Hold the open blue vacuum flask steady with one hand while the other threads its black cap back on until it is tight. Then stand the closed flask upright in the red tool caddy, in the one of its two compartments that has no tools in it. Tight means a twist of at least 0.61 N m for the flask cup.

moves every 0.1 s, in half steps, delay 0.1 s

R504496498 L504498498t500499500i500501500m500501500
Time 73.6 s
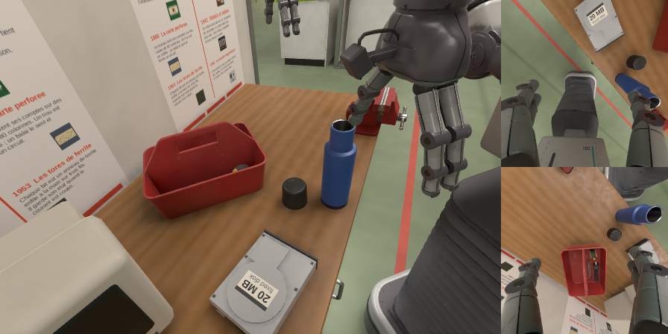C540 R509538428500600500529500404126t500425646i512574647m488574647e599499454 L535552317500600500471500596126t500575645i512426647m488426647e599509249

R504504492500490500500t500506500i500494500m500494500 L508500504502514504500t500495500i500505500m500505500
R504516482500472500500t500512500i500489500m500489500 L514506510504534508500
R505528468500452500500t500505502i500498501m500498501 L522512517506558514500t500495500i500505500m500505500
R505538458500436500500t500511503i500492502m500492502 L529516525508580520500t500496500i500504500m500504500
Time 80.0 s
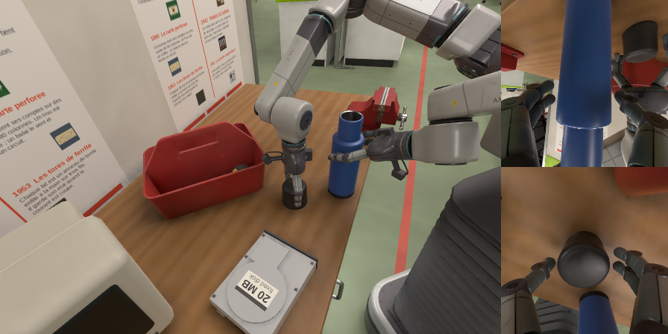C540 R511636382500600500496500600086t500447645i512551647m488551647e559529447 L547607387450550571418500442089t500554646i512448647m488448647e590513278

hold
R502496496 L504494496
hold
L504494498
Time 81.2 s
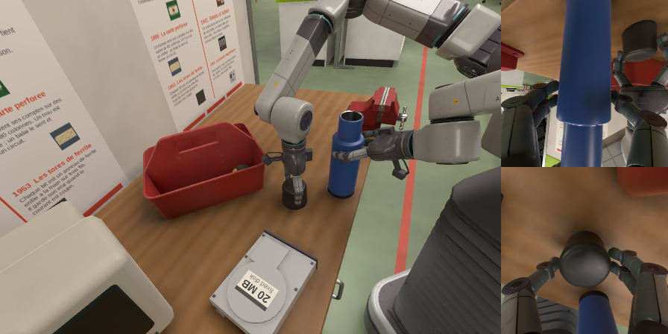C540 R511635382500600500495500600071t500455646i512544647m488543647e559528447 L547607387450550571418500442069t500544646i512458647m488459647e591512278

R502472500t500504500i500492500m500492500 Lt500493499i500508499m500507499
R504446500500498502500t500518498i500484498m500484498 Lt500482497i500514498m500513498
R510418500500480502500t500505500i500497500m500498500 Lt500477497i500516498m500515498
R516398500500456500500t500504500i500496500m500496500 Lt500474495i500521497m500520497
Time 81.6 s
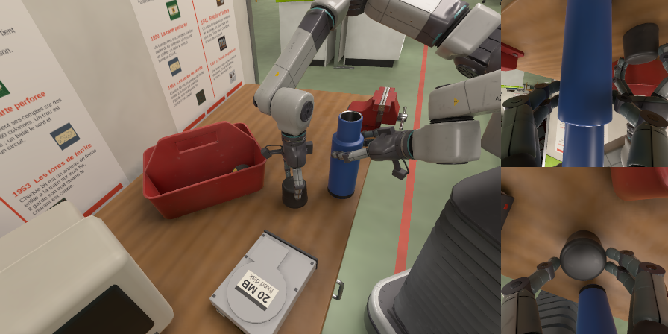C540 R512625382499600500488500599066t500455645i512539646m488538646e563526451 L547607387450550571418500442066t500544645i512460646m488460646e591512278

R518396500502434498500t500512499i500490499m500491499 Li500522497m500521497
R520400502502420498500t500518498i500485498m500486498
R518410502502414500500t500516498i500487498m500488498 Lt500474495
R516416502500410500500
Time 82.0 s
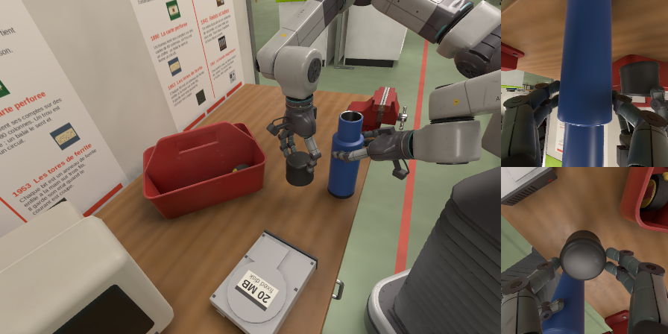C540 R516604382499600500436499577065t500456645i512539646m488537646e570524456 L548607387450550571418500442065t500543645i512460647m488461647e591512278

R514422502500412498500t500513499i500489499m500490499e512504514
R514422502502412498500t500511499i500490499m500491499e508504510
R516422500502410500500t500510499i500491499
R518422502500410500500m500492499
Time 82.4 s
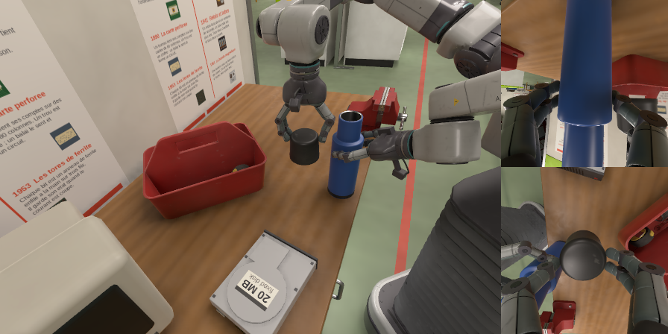C540 R518587383500600500402500519065t500455645i512539647m488537646e573524459 L547607387450550571418500442065t500543645i512460647m488461647e591512278

R524418503500410500500t500510499i500492499
R534416503502410500500m500493499
R554420507502416500500t500509499
R572432510502428498500
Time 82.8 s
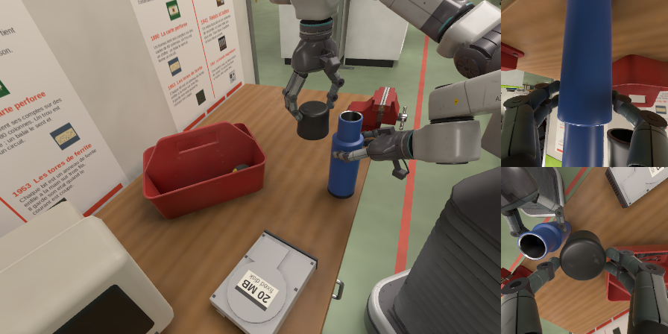C540 R526570384499600500411499455066t500455645i512539646m488537646e578523462 L547607387450550571418500442065t500543645i512460647m488461647e591512278

R590460514500450498500
R596490514500474500500e527542539
R578514510
R548526505502498498500
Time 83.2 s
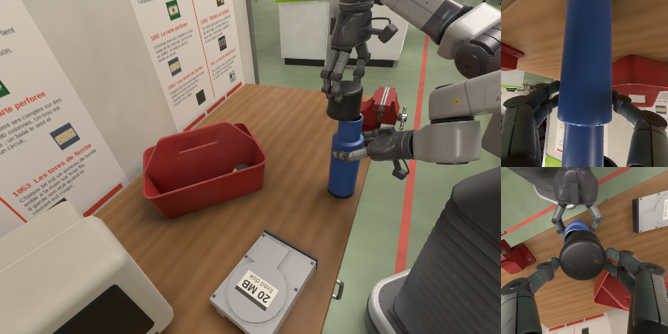C540 R544566388499600500425499434066t500455645i512539646m488537646e584530470 L548607387450550571418500442065t500543645i512460647m488461647e591512278

R522518501
R508504498
hold
hold
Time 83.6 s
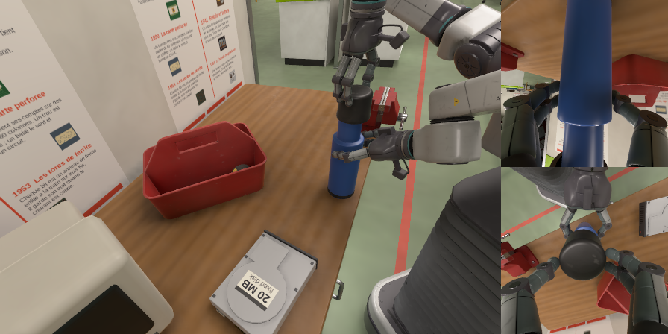C540 R547569388500600500425500434066t500455645i512538646m488537646e584532471 L548607387450550571418500442065t500543645i512460647m488461647e591512278

R502500498500498500500
R498498496500488500500
R496498494500476500500
R496500494500480500500
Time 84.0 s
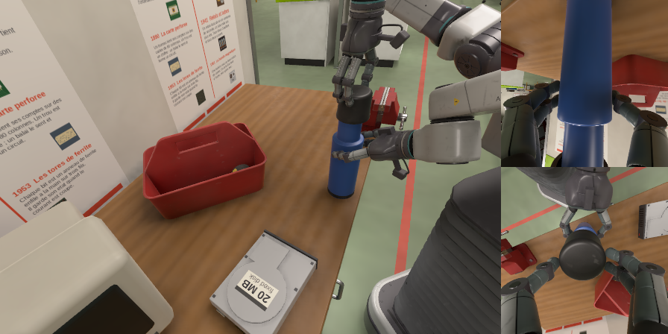C540 R546569387500600500431500427066t500455645i512538646m488537646e584532470 L547607387450550571418500442065t500543645i512460647m488461647e591512278

R500506496
R504508498
R504508500
R504508500
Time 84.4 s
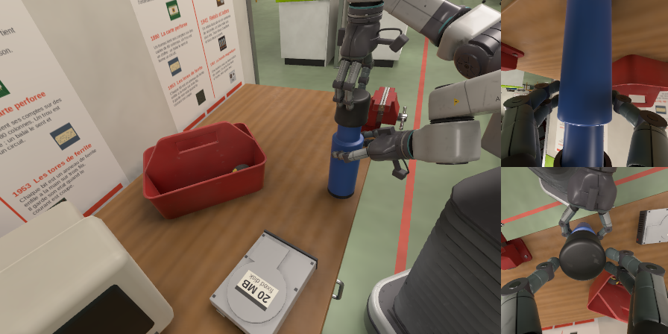C540 R546571387500600500434500425066t500455645i512538646m488537646e584532471 L547607387450550571418500442065t500543645i512460647m488461647e591512278

R502506498
R502500498
hold
hold
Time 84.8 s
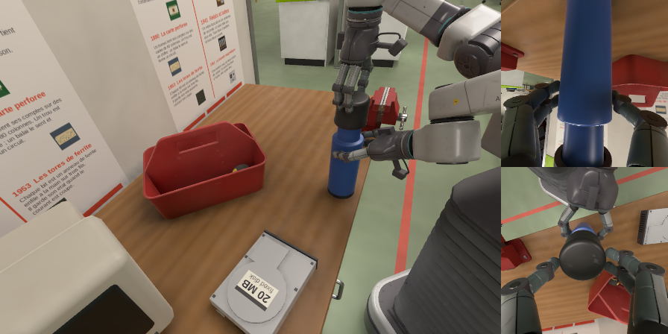C540 R546572387500600500434500425066t500455645i512538646m488537646e584533471 L547607387450550571418500442065t500543645i512460647m488461647e591512278

hold
R504510498
R504522498
R502530498
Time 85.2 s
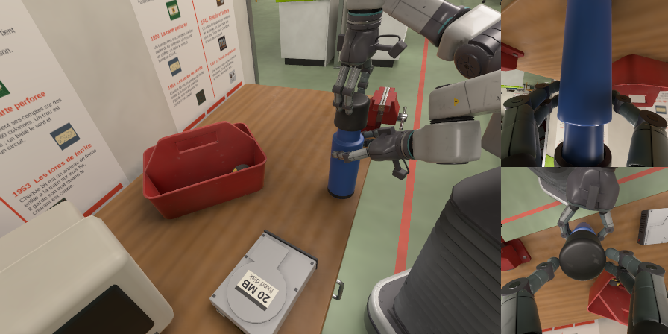C540 R546575387500600500434500425066t500455645i512538646m488537646e583534471 L547607387450550571418500442065t500543645i512460647m488461647e591512278

R502530500
R504526500
R504520498
R504516498
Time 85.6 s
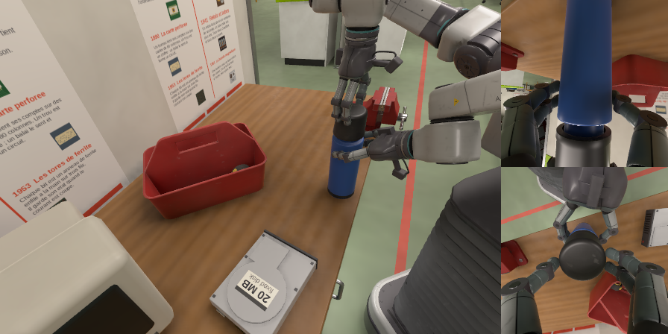C540 R546581387500600500434500425066t500455645i512538646m488537646e583536472 L547607387450550571418500442065t500543645i512460647m488461647e591512278

R502514498
R502518498
R502520498i500494500m500495500
R502516498t500509500
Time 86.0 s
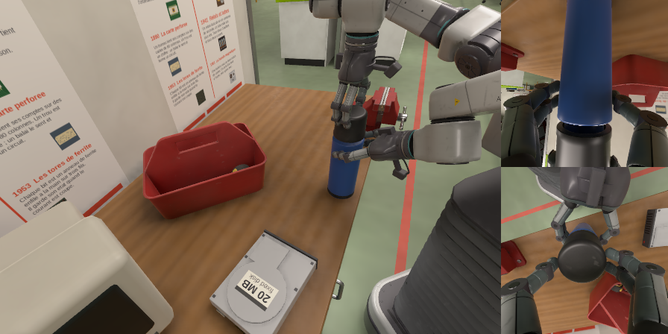C540 R545583387500600500434500425065t500454645i512538646m488536646e583537472 L548607387450550571418500442065t500543645i512460647m488461647e591512278

Ri500495500
hold
R504508498
Rt500512500i500493500m500493500
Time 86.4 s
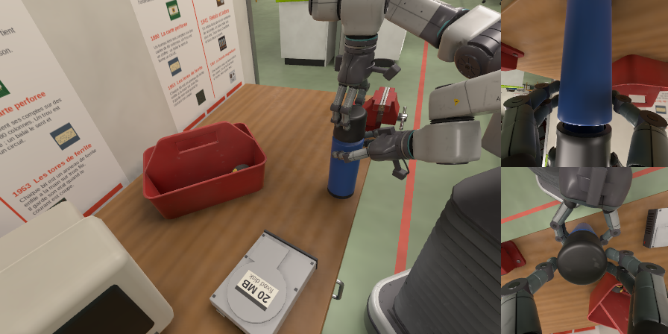C540 R545584387500600500434500425066t500454645i512538646m488537646e583537472 L548607387450550571418500442065t500543645i512460647m488461647e591512278

Rt500520498i500487498m500487498
R504506500500502500500t500528496i500481497m500482497
R504504500500522500500
R502502500500546500500t500528496i500480497m500481497 L502496498500498500500
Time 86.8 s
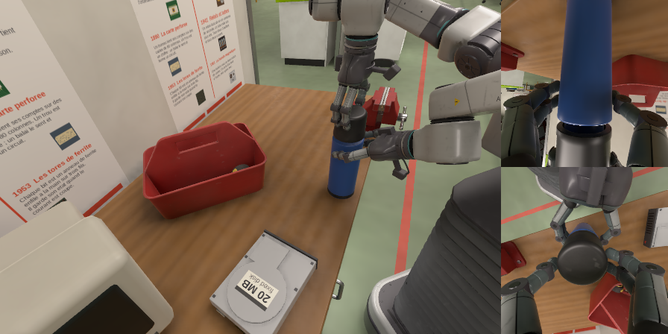C540 R545584387500600500429500429064t500456645i512538646m488536646e583537472 L548607387450550571418500442065t500543645i512460647m488461647e591512278

R502502500500574500500 L502496498500496500500
R502504502500594500500e500506502 L502496500500494500500
R504504502500602502500 L504496500500492500500
R504504502500606502500 L504498500500492500500
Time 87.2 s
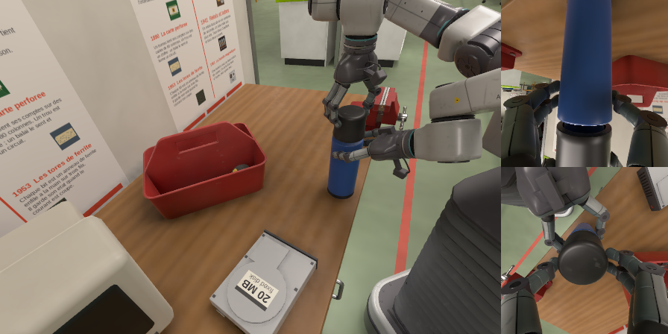C540 R545584388500600500403500476064t500456645i512538646m488537646e584537472 L547607387448550569420500440065t500543645i512460647m488461647e591512279

R504504502500608500500 L504496498500490502500
R504504502500608500500 L504496498500488500500
R506504502500606500500e502508504 L504498500502488500500
R506504502500604500500 L504498500500486500500
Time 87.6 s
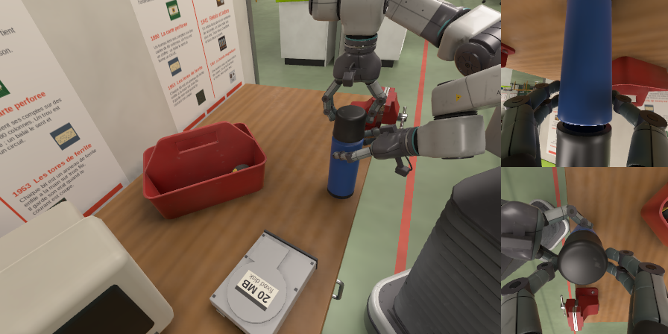C540 R546584388500600500415500553064t500456645i512538646m488537646e585536473 L547607387443550565424500434065t500543645i512460647m488461647e592511282

R506504500500608500500 L504496498500486500500
R508504500500606502500 L504496498500486500500
R508504500500608500500 L504496498500484500500e498506516
R506504500500606500500 L504496500500484502500e492514510
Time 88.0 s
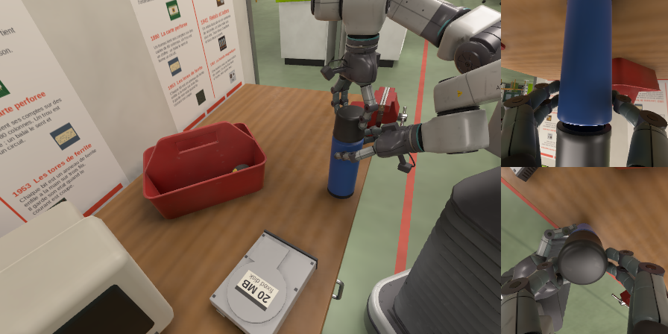C540 R547584389500600499488500599064t500456645i512538646m488536646e586536473 L548607387436550558432500426065t500543645i512460647m488461647e592511286

R506504498500606500500 L502496498502484502500e490516506
R506504498500606500500 L502496498502484500500e490516506
R504504496500606500500 L500496498500484500500e488520508
R504504496500608500500 L500496498500484500500e488520508
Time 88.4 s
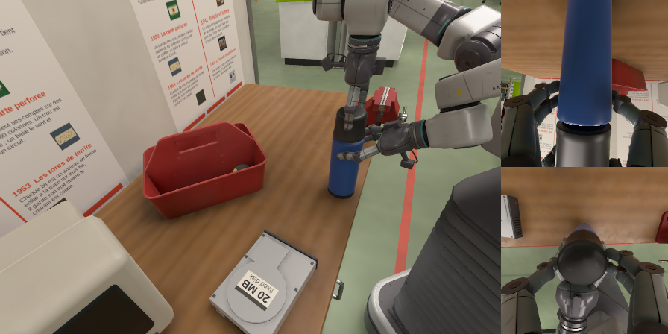C540 R547584388499600500554501584064t500455645i512538646m488536646e587535473 L548607387431550552440500420065t500543645i512460647m488461647e591513287

R504504496500608500500 L502496498500484500500e488522508
R506504496500606500500 L502496500500486500500e488522506
R504504496500608500500 L502496500500486502500e488522506
R502504496500604500500 L500496500500488502500e488522506
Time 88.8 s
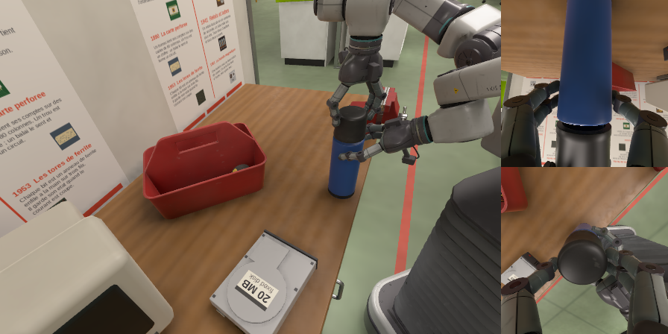C540 R547584387499600500600500510064t500455645i512538646m488536646e587531472 L548607387425550544449500414065t500543645i512460647m488461647e588518288

R502504498500606500500 L500496500502488500500e488522502
R502504498500608500500 L500496500502490500500e488524502
R500504498500606500500 L500496500500492502500e488524500
R500504498500604500500 L500496500500492502500e490520500
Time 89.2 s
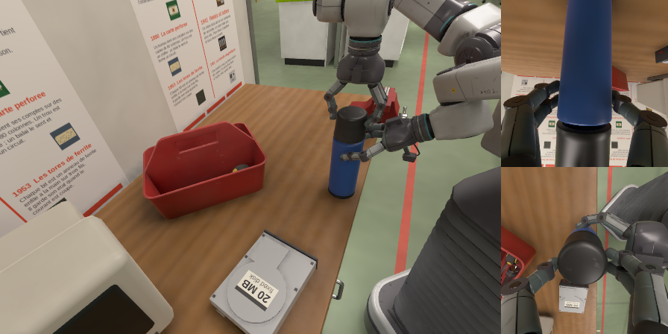C540 R547584387500600500577500436064t500456645i512538646m488536646e588527471 L548607387423550539455500411065t500543645i512460647m488461647e585523288

R500504498500588500500
R502504498500568500500 L500496500500496500500
R504504498500538500500e500500500
R504504498500514500500
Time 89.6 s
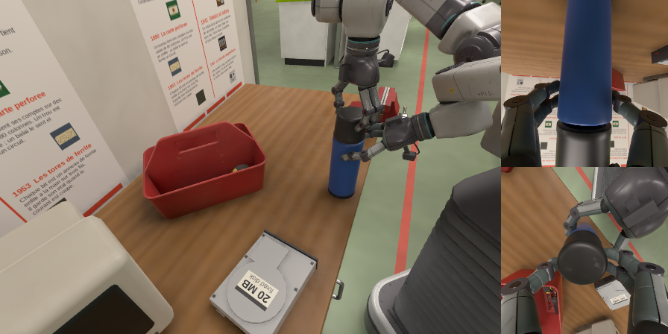C540 R546585387500600500537500407064t500455645i512538646m488536646e590524470 L548607387422550536458500409065t500543645i512460647m488461647e585524289

hold
hold
R504502498500514500500
R504504500500528500500
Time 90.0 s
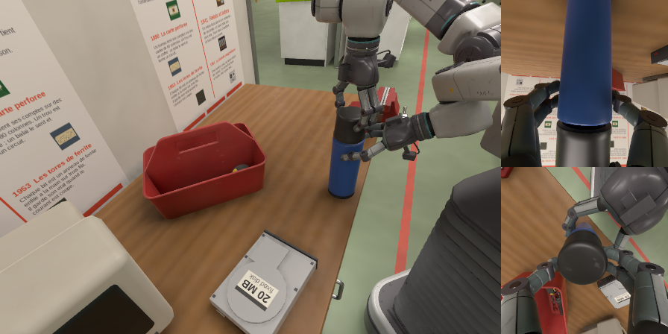C540 R546585387500600500532500405064t500455645i512538646m488536646e590524470 L548607387422550536458500409065t500543645i512460647m488461647e585524289

R504504500500532500500
R504504498500534500500
R502504498500534500500
R502502498500534500500
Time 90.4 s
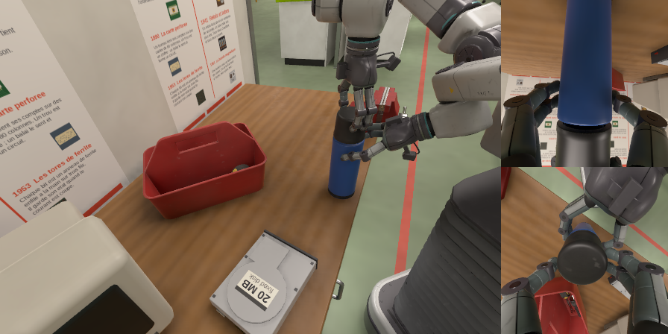C540 R546585387499600500509500400064t500455645i512537646m488536646e591522469 L548607387422550537458500409065t500543645i512460647m488461647e585524288

R502504500500534500500
R502504500500534500500
R502502498500528500500e496498498
R502498498500500500500 L502498498500500500500
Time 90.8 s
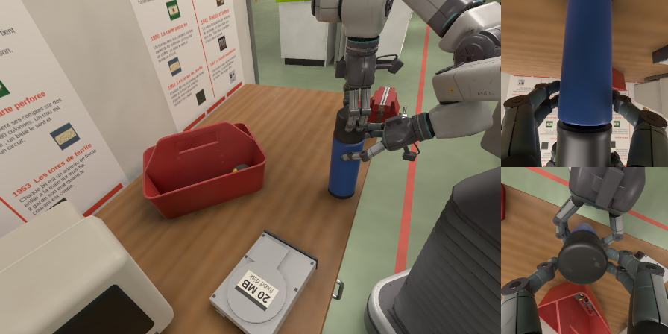C540 R546585387499600500489500401064t500455645i512537646m488536646e591521469 L548607387422550538456500410065t500544645i512460646m488461646e585524288

hold
hold
hold
hold
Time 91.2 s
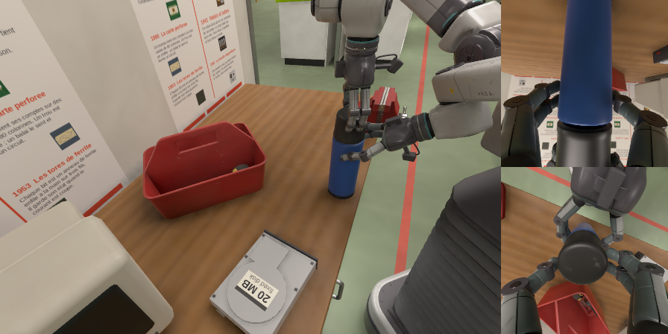C540 R546584387499600500493500400064t500456645i512538646m488537646e591521469 L548607387422551538456500410065t500544645i512460646m488461647e585524288

Lt500476496i500520496m500519496
Lt500488499i500510499m500509499
Lt500501500i500500501m500500501
Li500499500m500499500
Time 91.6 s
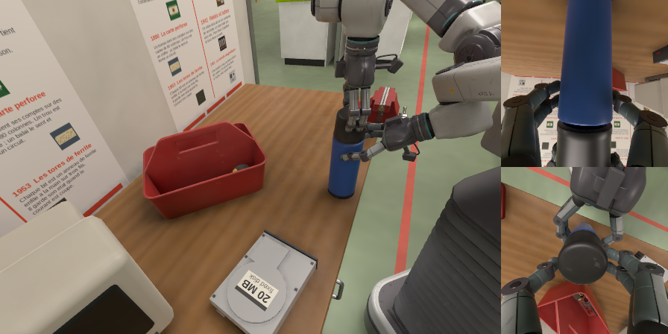C540 R546584387499600500493500400064t500456645i512538646m488537646e591521469 L548607387422551538456500410067t500545645i512460647m488461647e585524288

Lt500501500i500498500m500498500
Lt500501500i500498500m500498500
Lt500503500i500497500m500497500
Lt500509500i500489500m500490500
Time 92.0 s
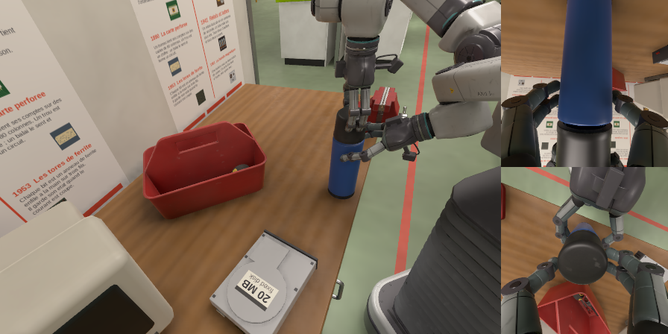C540 R546584387499600500493500400064t500456645i512538646m488536646e591521469 L548607387422550537456500410072t500547645i512457647m488458647e585524288

Lt500511500i500487500m500487500
Lt500507500i500490500
Lt500503500
hold
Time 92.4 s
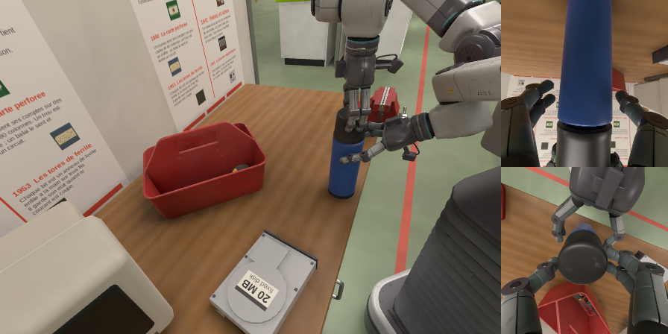C540 R546584387499600500492500400064t500456645i512538646m488536646e591521469 L548607387422550537457500410093t500556646i512446647m488446647e585524288

hold
hold
hold
hold
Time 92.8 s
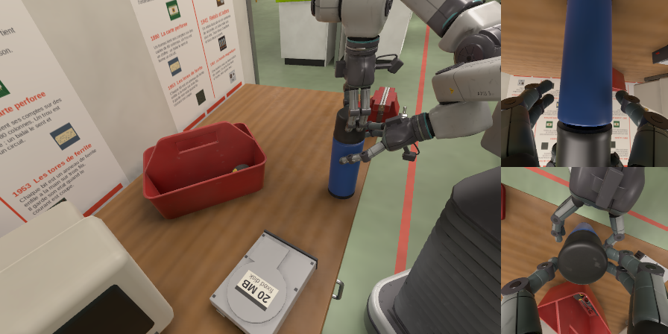C540 R546584387499600500492500400064t500456645i512538646m488536646e591521469 L548607387422550537457500410093t500556646i512446647m488446647e585524288

hold
hold
hold
hold
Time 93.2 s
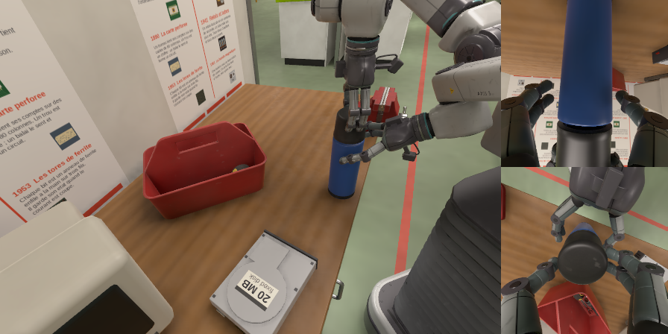C540 R546584387499600500492500400064t500456645i512538646m488536646e591521469 L548607387422550537457500410093t500556646i512446647m488446647e585524288

L504496498
L512490494
L522482487500504500500
R500482502 L532470479500510500500
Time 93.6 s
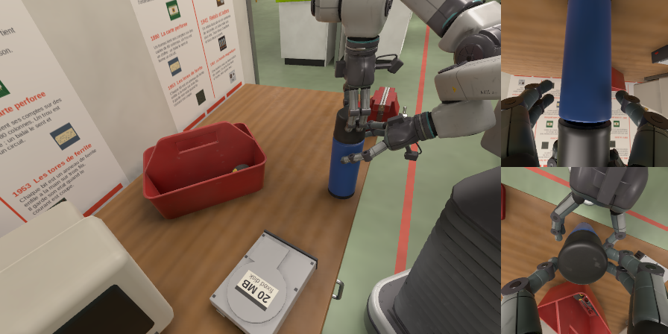C540 R546584387499600500492500400064t500456645i512538646m488536646e591521469 L550606387422551538456500410093t500556646i512446647m488446647e585523288

R498458504 L541460469500514500500
R484434516 L545452463500518500500e535438453
R467420535 L543448461500520500500e557414459
R455418549 L535454469500518500500e561420471
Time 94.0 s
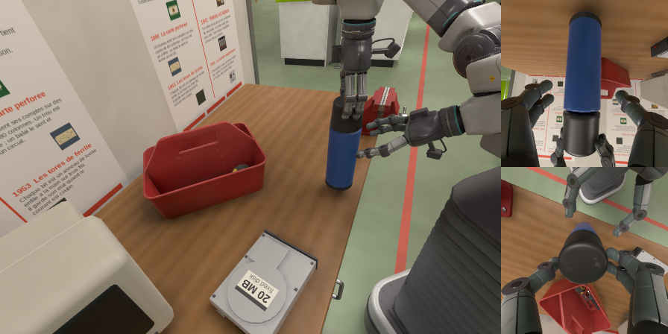C540 R541573391499600500492500400064t500456645i512538647m488537647e593521470 L559596379428550548444500417093t500556646i512445647m488446647e593509277

R449422557 L527464477500512500500e552440481
R443428559 L516478484500508500500e534464489
R441432561 Le514486496
R439438561 L502498496
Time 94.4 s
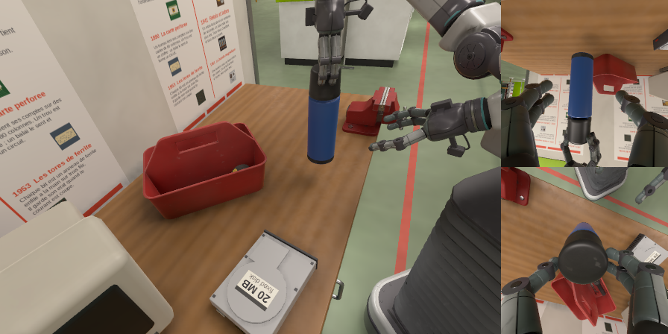C540 R531559403500600499492499400064t500456645i512538647m488537647e594521470 L563591376432550553439500421093t500556646i512445647m488446647e601500274

R436446566
R436456568
R434464574
R432476574
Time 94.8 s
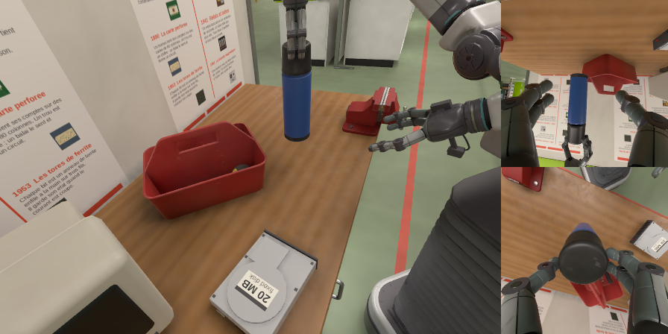C540 R514549420500600499492499400064t500456645i512538647m488537647e592516466 L563591376432550553439500421093t500556646i512445647m488446647e601500274

R428486574
R422492566
R413496556
R405498536502500504500
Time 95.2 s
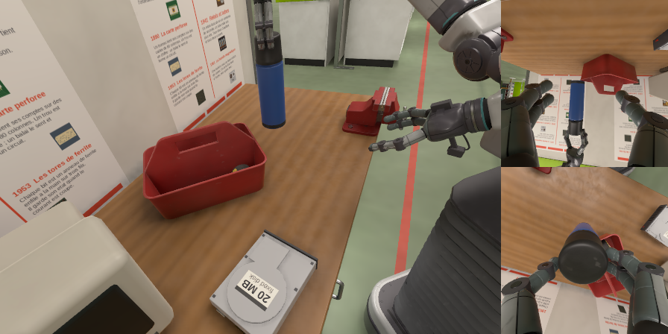C540 R496547435500600499492499400064t500456645i512538647m488537647e584513460 L563591376432550553439500421093t500556646i512445647m488446647e601500274

R398498514502500506500
R400498488504500508500
R401500470504500510500
R417500464502500510500
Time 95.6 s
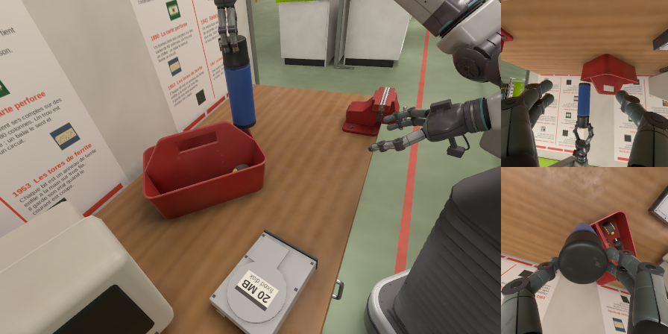C540 R473548435496600501492501400064t500456645i512538647m488537647e567513443 L562591376432550553439500421093t500556646i512445647m488446647e601500274

R439498469i500478496m500479496
R468498481
R490496490500500504500
hold
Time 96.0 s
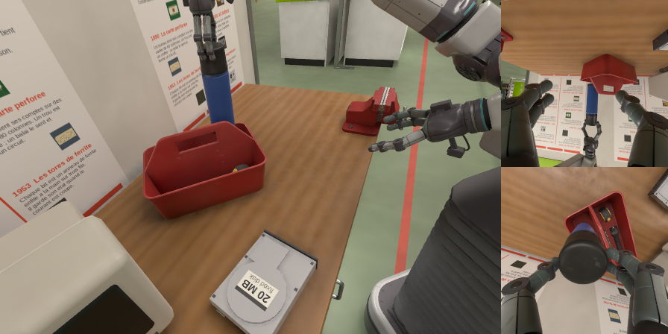C540 R463549431493600501492501400064t500456645i512538647m488537647e559516434 L562591376432550553439500421093t500556646i512445647m488446647e601500274

hold
hold
hold
R504496494
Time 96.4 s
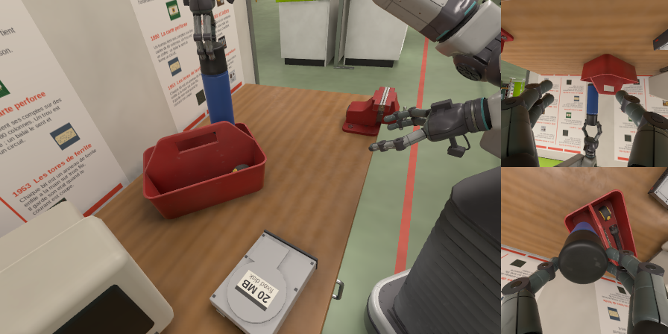C540 R463549431493600501492501400064t500456645i512538647m488537647e559516435 L563591376432550553439500421093t500556646i512445647m488446647e601500274

R506496494
L504498498
hold
hold
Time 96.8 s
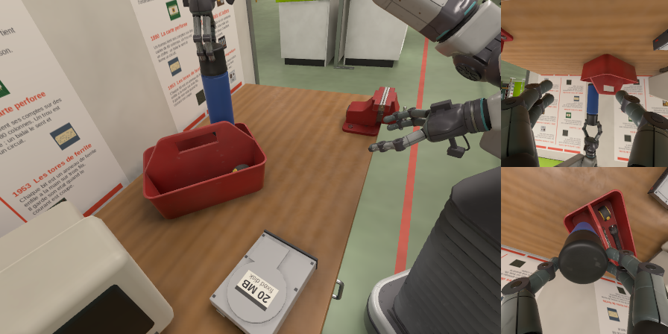C540 R463549430493600501492501400064t500456645i512538647m488537647e559515435 L563591376432550553439500421093t500556646i512445647m488446647e601500274

hold
hold
hold
hold
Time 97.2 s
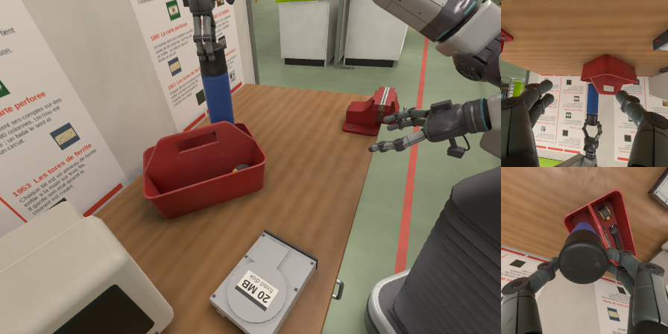C540 R463549430493600501492501400064t500456645i512538647m488537647e559515435 L563591376432550553439500421093t500556646i512445647m488446647e601500274

hold
R504510498
R500530500500500498500
R496550502
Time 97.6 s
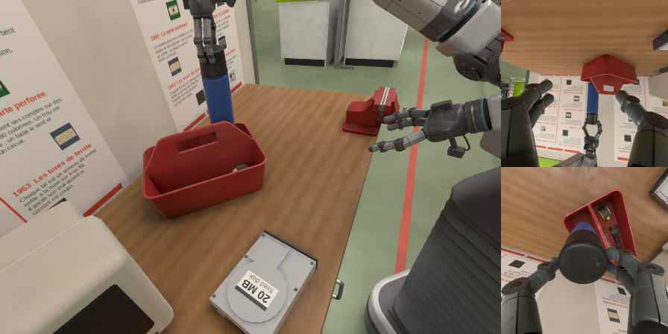C540 R463552430493600501492501400064t500456645i512538647m488537647e560516435 L563591376432550553439500421093t500556646i512445647m488446647e601500274

R492562500500502496500e482536506
R494566500e482534508
R498566500498500496500
R500560500
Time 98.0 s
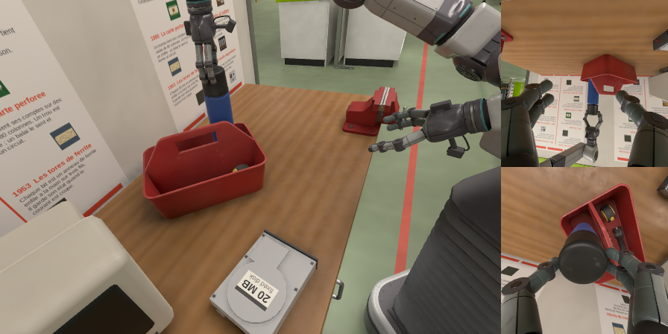C540 R461569431497600500492500400064t500456645i512538647m488537647e557522438 L562592376432551553439500421093t500556646i512445647m488446647e601500274

R500550500500500498500
R502542500500500498500
R502536498500500498500
R504526498
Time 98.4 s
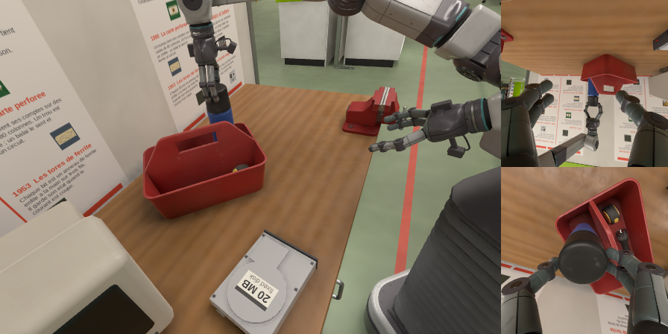C540 R460580431498600500492500400064t500456645i512538647m488537647e556526439 L563591376432550553439500421093t500556646i512445647m488446647e601500274

R506522498
R504510498
R504504498
hold
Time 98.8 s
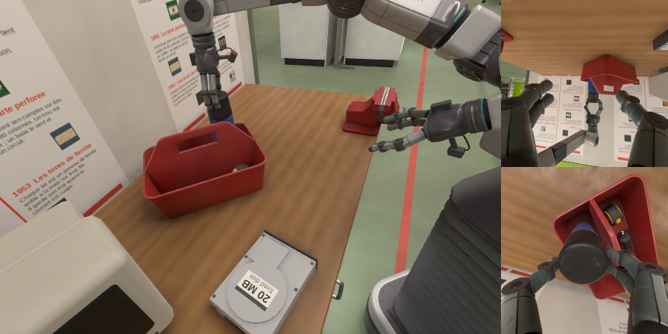C540 R460583431498600500491500400064t500456645i512538647m488537647e556527440 L563591376432550553439500421093t500556646i512445647m488446647e601500274

hold
R504502500
hold
R504504500t500520497i500484497m500484497
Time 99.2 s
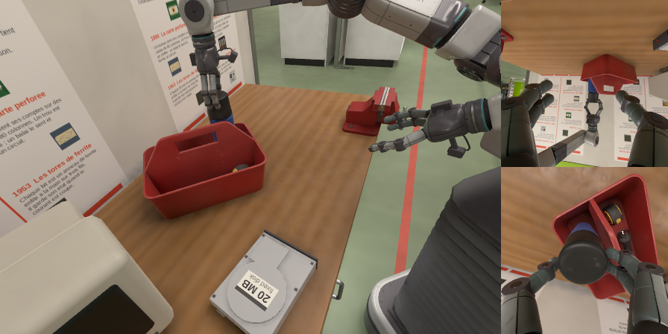C540 R460583431498600500492500400064t500456645i512538647m488537647e556527440 L563591376432550553439500421093t500556646i512445647m488446647e601500274

R504506500t500507500i500494500m500495500
Rt500499500i500501500m500501500
R506506498t500499500
Rt500499500i500502500m500502500
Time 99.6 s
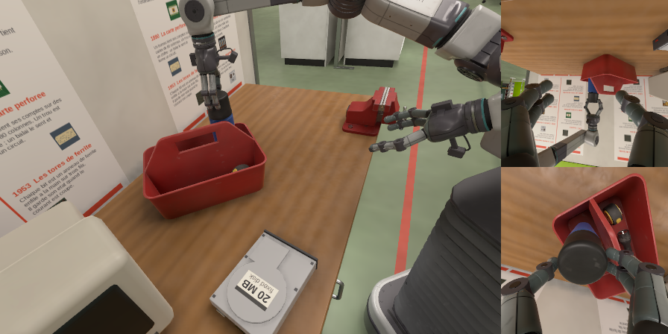C540 R460584431498600500492500400067t500454645i512539647m488538647e556527440 L563591376432550553439500421093t500556646i512445647m488446647e601500274

Rt500499500i500503500m500503500
R504498500t500495500i500508500m500508500
R504492500t500489500i500512500m500514500
R506486498t500486500i500512500m500513500
